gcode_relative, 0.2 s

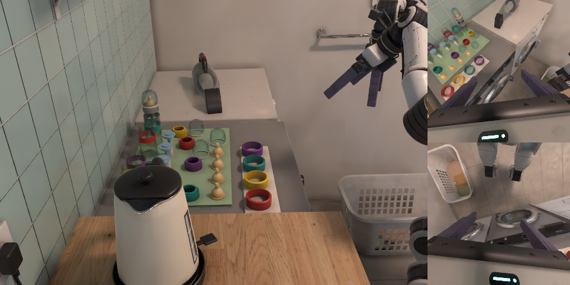R 373 -8 163, 0 0 -100, 2 100 0, 128. L 452 166 245, 61 -22 -76, -34 -94 0, 128. Base. Camera 307 1336 679, 38 -80 -47, -91 -41 -4

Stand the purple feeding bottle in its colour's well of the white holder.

T1 G91 G1 X5.2 Y-11.9 Z5.1 A0.0 B0.0 C-11.5 S128.0
